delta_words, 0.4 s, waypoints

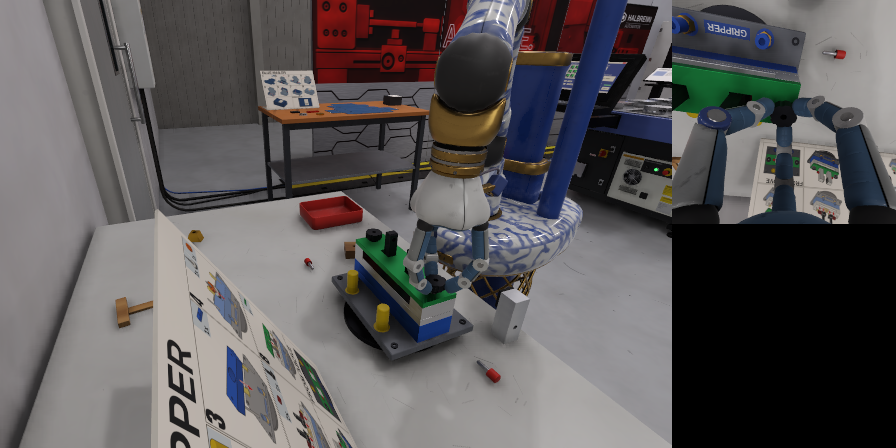R 138 268 391, -1 100 0, 7 0 -100, 23, tips 0 -20 147, 16 9 146, -17 10 147. Base. Camera 394, 1 44 90, 100 -2 0

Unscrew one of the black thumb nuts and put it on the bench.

R up 10 tipaway 0 close 14t500505498i495497498m505497498 B501500500
